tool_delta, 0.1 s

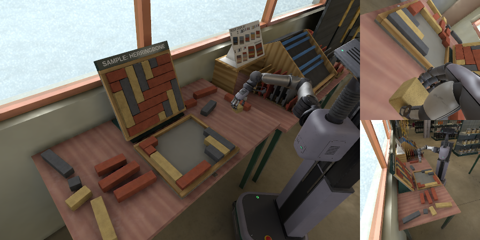R 410 800 1051, 1 100 0, -84 1 -54, 42, tips 14 12 105, 18 67 105, 4 67 105, -10 67 102. Base. Camera 1720, 4 66 75, 100 -6 0

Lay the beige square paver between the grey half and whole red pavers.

R483575498499499525485t501539485i500477495m500487497r501495499
